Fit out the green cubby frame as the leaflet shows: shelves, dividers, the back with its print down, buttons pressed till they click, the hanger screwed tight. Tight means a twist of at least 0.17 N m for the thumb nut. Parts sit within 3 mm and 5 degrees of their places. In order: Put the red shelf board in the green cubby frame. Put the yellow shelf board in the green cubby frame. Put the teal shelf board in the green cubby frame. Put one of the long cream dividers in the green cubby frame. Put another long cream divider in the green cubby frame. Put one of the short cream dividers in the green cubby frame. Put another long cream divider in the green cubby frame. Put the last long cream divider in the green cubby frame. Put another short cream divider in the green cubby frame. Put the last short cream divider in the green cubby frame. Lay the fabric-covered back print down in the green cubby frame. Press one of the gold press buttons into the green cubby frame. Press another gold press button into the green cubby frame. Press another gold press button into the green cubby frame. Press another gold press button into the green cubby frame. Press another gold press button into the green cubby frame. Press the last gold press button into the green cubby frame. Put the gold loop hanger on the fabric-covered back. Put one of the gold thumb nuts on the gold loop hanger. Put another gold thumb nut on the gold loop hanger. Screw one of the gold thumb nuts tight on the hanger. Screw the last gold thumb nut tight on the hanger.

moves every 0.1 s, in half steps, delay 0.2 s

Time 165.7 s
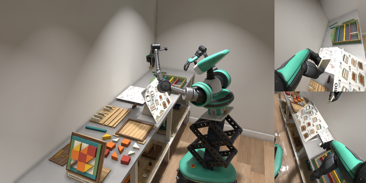C525 R638695784500600500402500481096t515488623i521606624m504606625r487607622l472604602e704713818 L539667732500600500525500403004t515463624i523443624m506446625r490457556l478458551e557686659

B502492503
L496500493 B500493502
B499487505
B498476510
B498467513
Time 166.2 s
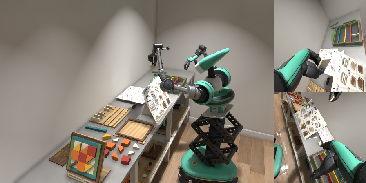C525 R639695791500600500402500478096t515488623i521606624m504606625r487607622l472604602e705713826 L542668736500600500528500404004t515463624i523443624m506446625r490457556l478458551e562686664

B498458516
B498452519
B498446522
B498441524
B498436525
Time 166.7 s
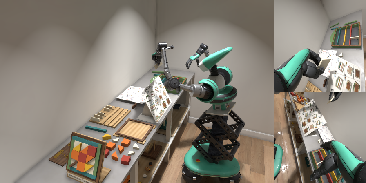C525 R647695802500600500404500473096t515488623i521606624m504606625r487607622l472604602e710713841 L552668742500600500532500405004t515463624i523443624m506446625r490457556l478458551e576686672

B497434526
B497434526
B497435526
B498437525
B498441524
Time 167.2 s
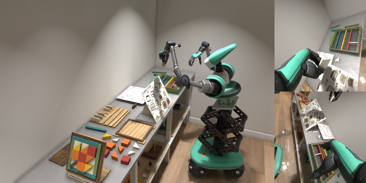C525 R659695823500600500406500465096t515488623i521606624m504606625r487607622l472604602e718713867 L569667755500600500541500409004t515463624i523443624m506446625r490457556l478458551e599686687

B498446521
B497453519
B498460516
B498468512
B499477509
